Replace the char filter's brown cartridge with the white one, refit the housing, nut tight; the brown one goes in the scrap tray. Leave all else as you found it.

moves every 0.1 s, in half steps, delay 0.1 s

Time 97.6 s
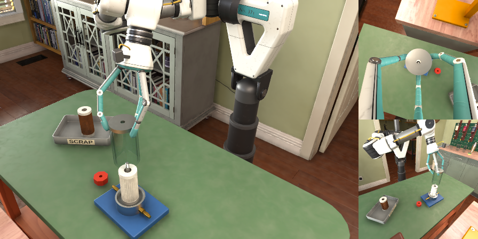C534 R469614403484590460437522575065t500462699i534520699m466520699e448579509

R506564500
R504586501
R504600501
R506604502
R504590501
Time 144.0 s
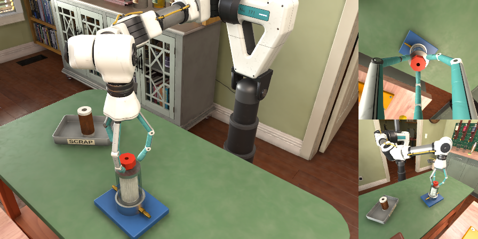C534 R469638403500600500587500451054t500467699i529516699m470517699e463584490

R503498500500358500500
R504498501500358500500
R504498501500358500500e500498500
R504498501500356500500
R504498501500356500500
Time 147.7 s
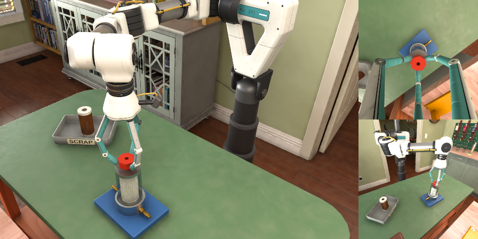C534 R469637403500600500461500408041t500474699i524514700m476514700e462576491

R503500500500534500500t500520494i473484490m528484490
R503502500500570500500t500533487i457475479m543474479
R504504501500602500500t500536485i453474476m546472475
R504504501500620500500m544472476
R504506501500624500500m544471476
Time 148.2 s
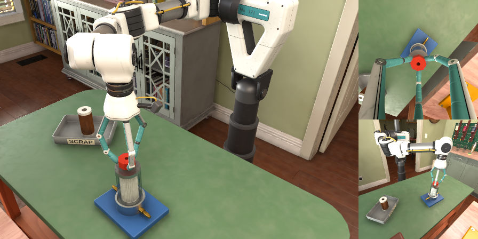C534 R469638403500600500427500432036t500477698i521513699m479514699e462577491

R503508500500626500500
R503508500500604500500i455473477e503514497
R503508500502564501500e504514498
R503508500502528501500
Rm543470477
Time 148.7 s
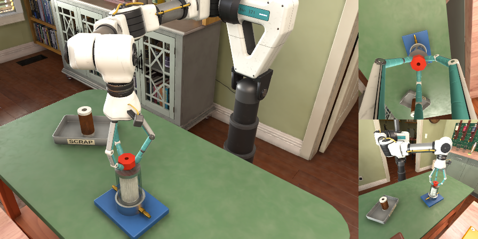C534 R469638403500600500400500498036t500477698i522513699m480514699e462578491

hold
hold
R502508501500534500500
R502508501500570500500
R502508501500598500500
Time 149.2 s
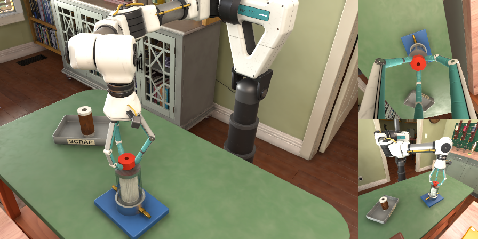C534 R469638403499600500400499509036t500476698i522513699m480514699e462578491

R503508500500608500500
R504508501500610500500m542469477
R504508501500604500500
R503508503500574500500
hold
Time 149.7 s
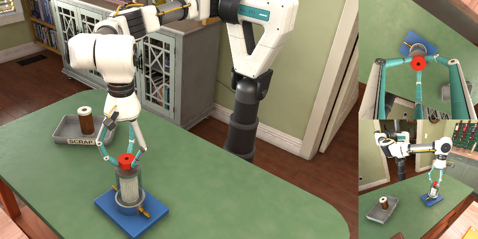C534 R469638403499600500434500575036t500476698i522513699m479514699e462579491

hold
hold
hold
R504508501501534498500
R504508501500568500500
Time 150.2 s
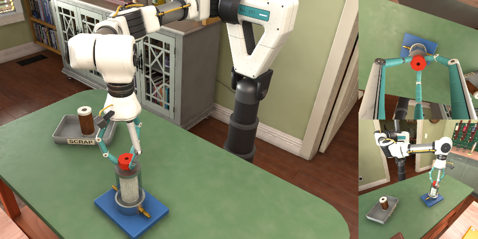C534 R469638403499600500443500582036t500476698i522512699m479513699e462579491

R504508501500596500500i454475477m542469477
R504508501500604500500
R504508501500606500500e503518500
R504508501500600500500
R504508501500572500500
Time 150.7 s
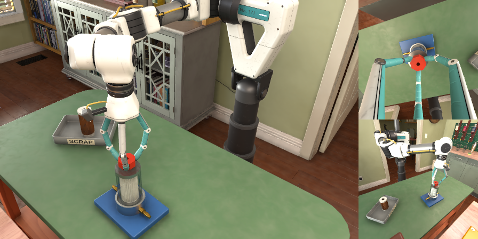C534 R469638403500600500507500600036t500476698i521513698m479513699e463581491

hold
hold
hold
hold
R504508501500534500500
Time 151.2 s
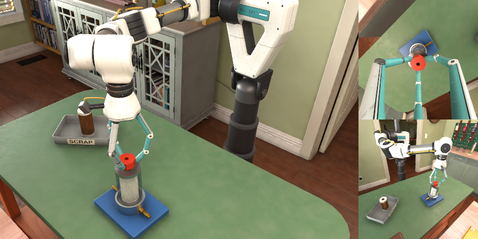C534 R469638403500600500531500595036t500476698i521513698m479513699e463581491

R504508501500570500500t500535487i456474478m542469477
R504508501500600500500
R504508501502608501500
R504508501502610501500
R503508500500604500500
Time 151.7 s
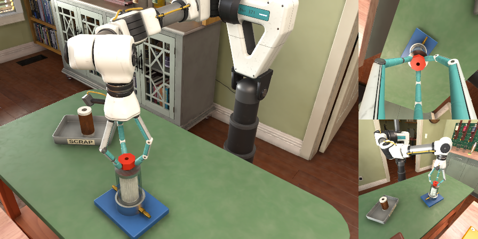C534 R469638403500600500576500565036t500475698i521512698m479513699e463582490

R503508500500574500500
hold
Ri453477477m539466478
hold
Ri452479477m537465478
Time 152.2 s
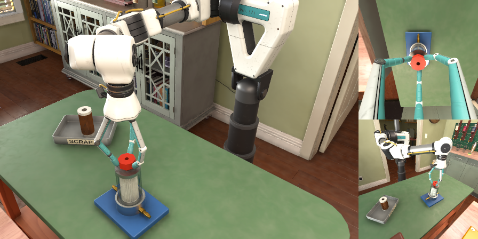C534 R469638402500600500595500530036t500475698i523510698m481514698e463582490

R503508503500506500500
R503508503500522500500
R503508503500536500500i451479477m536464478
R503508503502534501500
hold
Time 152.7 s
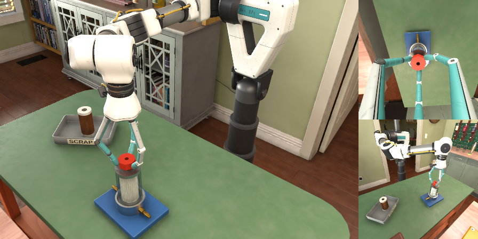C534 R469638402500600499598500519036t500475698i523510698m481514698e463583490

Ri451481477m536462478
hold
Rt501536487i450482477m535461478
R502508504500500500500
R502508504500486500500
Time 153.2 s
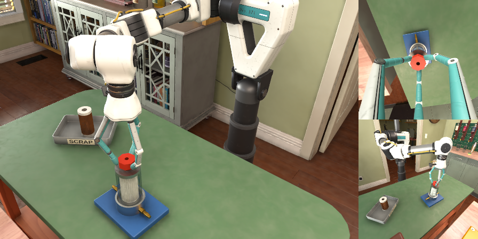C534 R469638402500600500599500514036t500475698i523510698m481514698e463583490

R500508503500472500500t501536487i450482477m535461477
R502508501501472498500
R502508501
Rt501536487i454479478m539463477
hold
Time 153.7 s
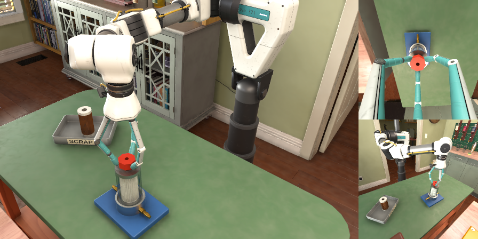C534 R469638403500600500596500528036t500475698i519513698m477511698e463582491

hold
Rt500519494i476488491m522482491
Rt500500499i500500501m500500501
Rt500499500i500501500m499500500
Rt500499500i501501500m499500500
Rt500499501i500501500m498500500
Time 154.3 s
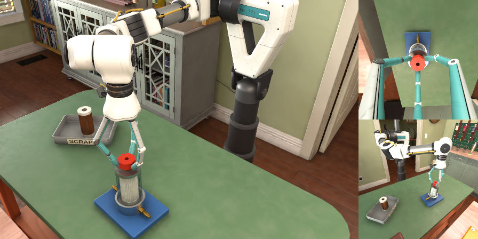C534 R469639403501600500596499528041t500473698i522514699m476513699e463583491

Rt500498500i501501500m498500500
Rt500490501i509505500m491505500
Rt500485501i517509500m487508500
Ri514506500m490507500
Ri507503501
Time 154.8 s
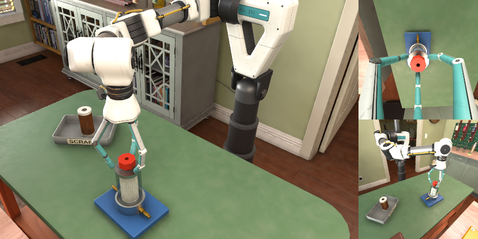C534 R469640403500600500596500528071t500458699i537522699m463520699e463583491

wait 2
R504496501
R504494501
R504492501
R504490501
R504490501
R504488501
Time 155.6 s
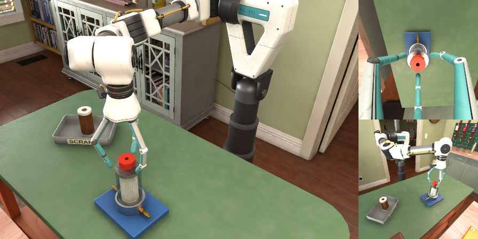C534 R469639403500600500596500528074t500457699i538522700m463521699e463583491

R503476500
R503454500
R506428505495498503500
R510406516489496507500
R515406531481492510500e456464549
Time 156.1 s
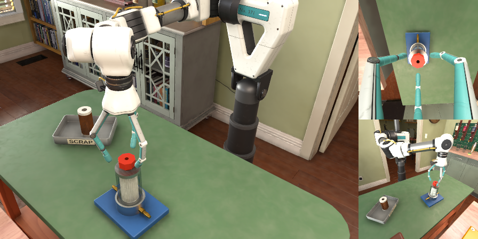C534 R469630403500600499596501528074t500457699i538522700m463521699e462578492

R519420542473490514500
R524442552469486515500
R526456556464486517500
R527462555464486517500
R526464553466486518500
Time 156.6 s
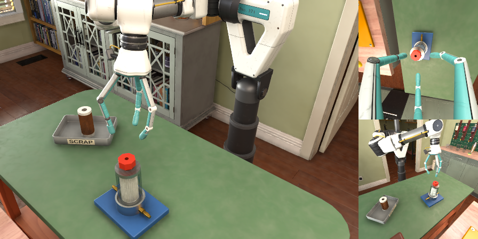C534 R472617410491598480593516534074t500457699i538522700m463521699e451575504

R525470548470488517500
R522474539474490515500
R518482528484492510500
R511488515
hold
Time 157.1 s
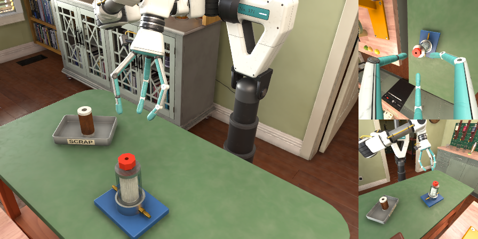C534 R475610419482589457587535536074t500457699i538522700m463521699e443577519

R504498501500500500500
hold
R504498501
hold
hold
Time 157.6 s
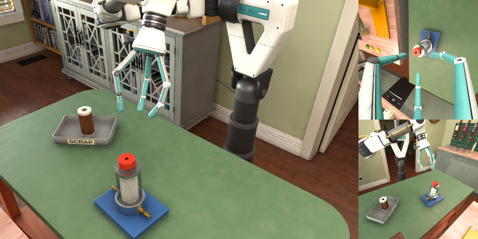C534 R475610419482588457586535536074t500457699i538522700m463521699e443577519

hold
hold
hold
hold
hold
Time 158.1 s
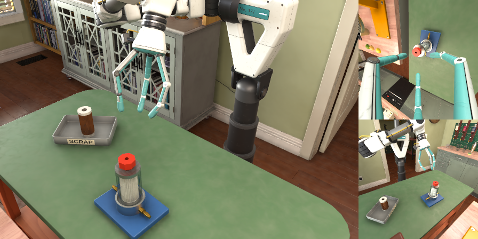C534 R475610419482588457586535536074t500457699i538522700m463521699e443577519

hold
hold
hold
hold
hold
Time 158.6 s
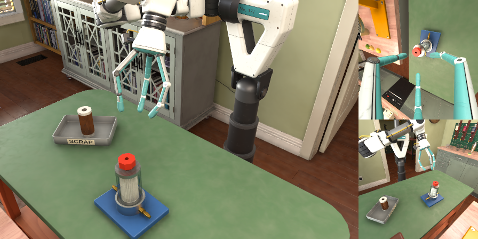C534 R475610419482588457586535536074t500457699i538522700m463521699e443577519

done
